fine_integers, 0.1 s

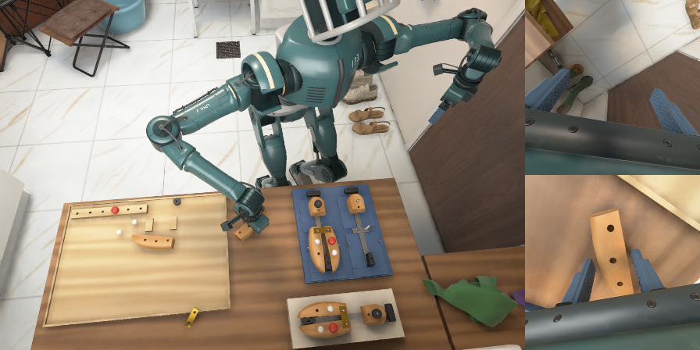R 355 -391 786, -1 0 -100, -93 -36 1, 50. L 317 322 981, -1 0 -100, -39 92 0, 110. Base. Camera 653 -509 1756, -41 21 -89, 43 90 2
35537,-39131,78599,25919,-17690,-141,4997,31748,32157,98069,6229,-30717,14,11000,0,0,0

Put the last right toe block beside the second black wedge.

35531,-39125,78580,25916,-17693,-139,997,31748,32157,98067,6230,-30716,14,11000,-2,-6,1
